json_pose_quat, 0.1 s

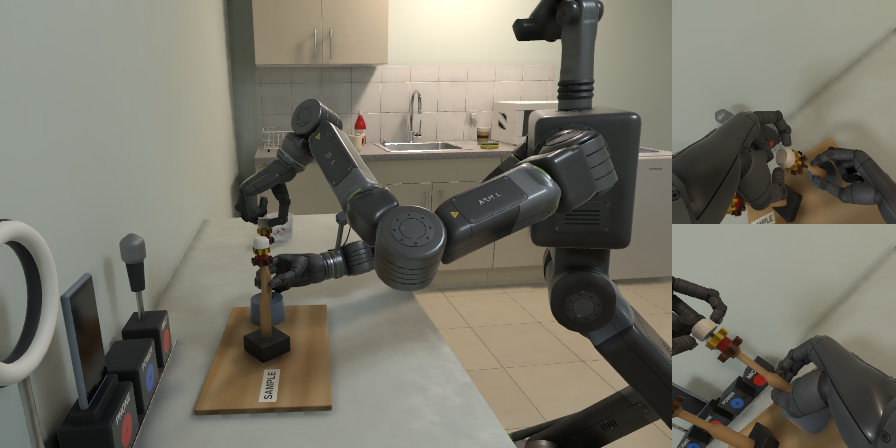R 564 295 88, 16 98 -9, 99 -16 0, 11, tips 16 32 124, 23 58 125, 6 59 125, -10 43 56, -22 42 51. L 563 301 201, 1 0 -100, -93 -36 -1, 9, tips 4 -30 106, 30 -64 108, 6 -45 70, -10 -41 62, -22 -41 56. Base. Camera 146 1078 453, 32 -91 -27, -95 -33 -1
{"right": {"position": [0.564, 0.295, 0.088], "rotation": [0.437, -0.562, -0.480, -0.513], "gripper": 0.011, "thumb": [0.016, 0.032, 0.124], "index": [0.023, 0.058, 0.125], "middle": [0.006, 0.059, 0.125], "ring": [-0.010, 0.043, 0.056], "little": [-0.022, 0.042, 0.051]}, "left": {"position": [0.563, 0.301, 0.201], "rotation": [0.004, -0.825, 0.565, -0.004], "gripper": 0.009, "thumb": [0.004, -0.030, 0.106], "index": [0.030, -0.064, 0.108], "middle": [0.006, -0.045, 0.070], "ring": [-0.010, -0.041, 0.062], "little": [-0.022, -0.041, 0.056]}, "base": [0.000, 0.000, 0.000]}

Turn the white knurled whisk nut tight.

{"right": {"gripper": 0.000, "thumb": [0.018, 0.054, 0.116], "index": [0.022, 0.046, 0.121], "middle": [0.006, 0.048, 0.120]}, "left": {"position": [0.563, 0.302, 0.200], "gripper": 0.015, "thumb": [0.018, -0.026, 0.106], "index": [0.018, -0.068, 0.108], "middle": [0.006, -0.045, 0.069], "little": [-0.022, -0.041, 0.055]}}
